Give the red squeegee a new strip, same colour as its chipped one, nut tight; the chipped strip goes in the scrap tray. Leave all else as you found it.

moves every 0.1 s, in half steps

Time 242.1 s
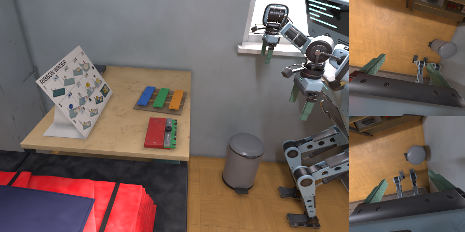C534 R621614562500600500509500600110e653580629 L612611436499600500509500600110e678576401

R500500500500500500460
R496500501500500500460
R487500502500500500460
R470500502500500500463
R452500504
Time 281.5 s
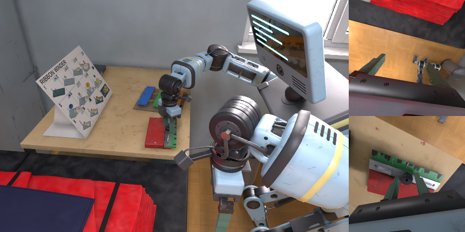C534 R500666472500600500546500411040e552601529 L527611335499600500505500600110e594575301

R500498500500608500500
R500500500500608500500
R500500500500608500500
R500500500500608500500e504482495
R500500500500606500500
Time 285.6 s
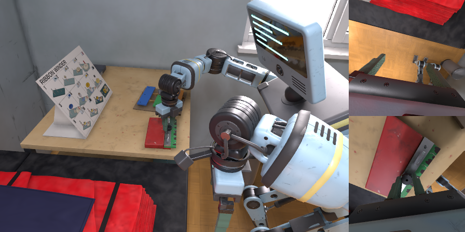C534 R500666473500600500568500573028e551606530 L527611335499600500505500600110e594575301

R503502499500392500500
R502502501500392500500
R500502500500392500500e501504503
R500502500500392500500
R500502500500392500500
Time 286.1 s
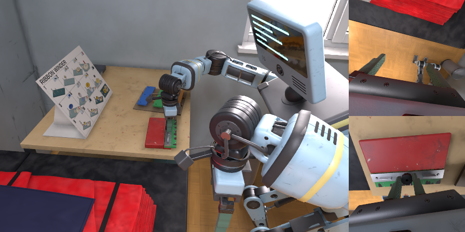C534 R500666472500600500475500597028e551608531 L527611335499600500505500600110e594575301

R500502500500400500500
R500502500500436500500
hold
hold
hold
R500490500
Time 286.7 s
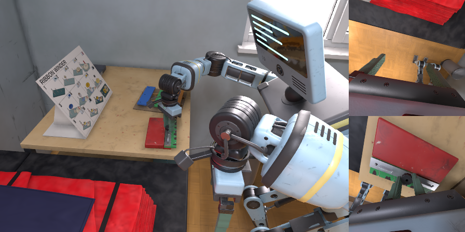C534 R500666472500600500441500581028e551610531 L527611335499600500505500600110e594575301

R500478500
R502468501
R502470501e503480499
R500482500
hold
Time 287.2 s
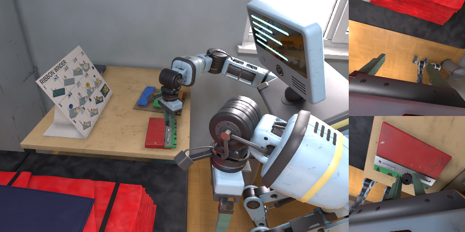C534 R500660473500600500441500581028e551606531 L527611335499600500505500600110e594576301

hold
hold
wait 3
R496496511500514500500
R493490527500532500500
R488486547500550500500
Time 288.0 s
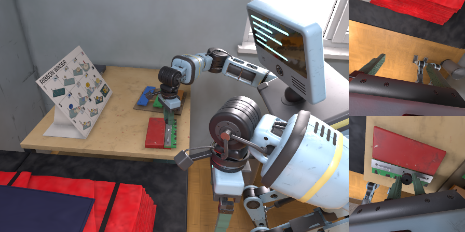C534 R499658476500600500454500589028e552606532 L527611335499600500505500600110e594575301

R482484562500562500500
R479484577500568500500
R476488585500568500500
R476494587500568500500e520494528
R475500582500568500500e517494523
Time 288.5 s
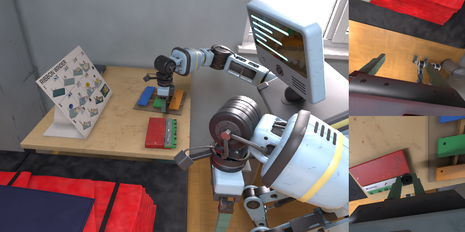C534 R493655498500600500516500599028e557605540 L527611335499600500505500600110e594575301

R478508569499568502500
R482520551500568500500
R484532533500568500500
R488542515500562500500
R492554506502542501500
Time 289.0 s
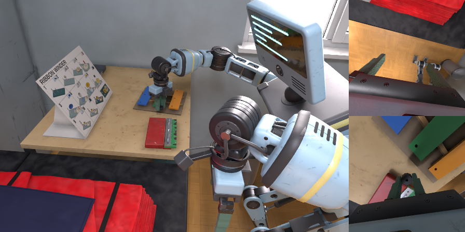C534 R489663508500600500569500573028e558608543 L527611335499600500505500600110e594576301

R497560501502520501500
R498548499500506500500
R500530500
R500512500
hold
